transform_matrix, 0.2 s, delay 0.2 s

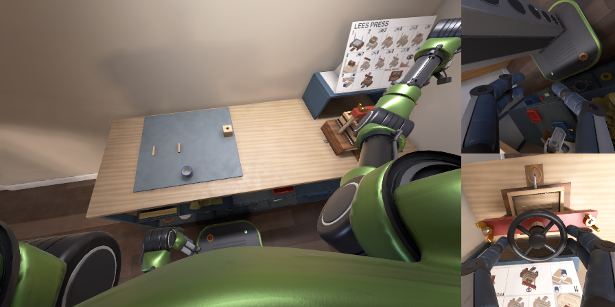R 530 -794 1119, 0 0 -100, -1 100 0, 91, tips 0 -57 146, 12 52 147, -12 51 146. L 110 153 758, -32 -47 -82, 60 57 -56, 44, tips 0 31 146, 12 -30 147, -12 -30 147. Base. Head -9 60. Camera 98 -12 1566, 49 -7 -87, -15 -99 0
right matrix: -1.000 -0.012 0.001 0.530 -0.012 1.000 0.005 -0.794 -0.001 0.005 -1.000 1.119; gripper: 0.091; thumb: 0.000 -0.057 0.146; index: 0.012 0.052 0.147; middle: -0.012 0.051 0.146
left matrix: -0.733 0.600 -0.319 0.110 0.672 0.571 -0.471 0.153 -0.100 -0.560 -0.823 0.758; gripper: 0.044; thumb: 0.000 0.031 0.146; index: 0.012 -0.030 0.147; middle: -0.012 -0.030 0.147
base: 0.000 0.000 0.000
head: -0.149 1.049

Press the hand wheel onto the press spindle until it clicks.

right matrix: -1.000 -0.012 0.001 0.530 -0.012 1.000 0.005 -0.794 -0.001 0.005 -1.000 1.122; gripper: 0.072; thumb: 0.000 -0.037 0.146; index: 0.012 0.035 0.147; middle: -0.012 0.034 0.147
left matrix: -0.733 0.600 -0.319 0.110 0.672 0.571 -0.471 0.153 -0.101 -0.560 -0.822 0.758; index: 0.012 -0.030 0.146; middle: -0.012 -0.030 0.146
